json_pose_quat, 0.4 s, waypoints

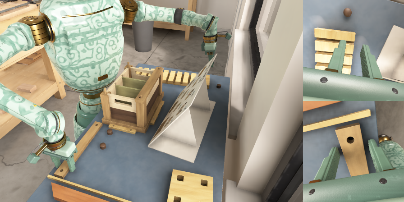R 490 -384 16, 0 0 -100, -87 -50 0, 52. L 513 450 153, 18 10 -98, 49 -87 0, 27. Base. Camera 1066 -485 682, -59 54 -60, 67 74 0
{"right": {"position": [0.490, -0.384, 0.016], "rotation": [0.002, 0.865, -0.502, 0.000], "gripper": 0.052}, "left": {"position": [0.513, 0.450, 0.153], "rotation": [0.026, -0.962, -0.251, -0.099], "gripper": 0.027}, "base": [0.000, 0.000, 0.000]}

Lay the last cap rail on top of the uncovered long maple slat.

{"right": {"gripper": 0.000}}
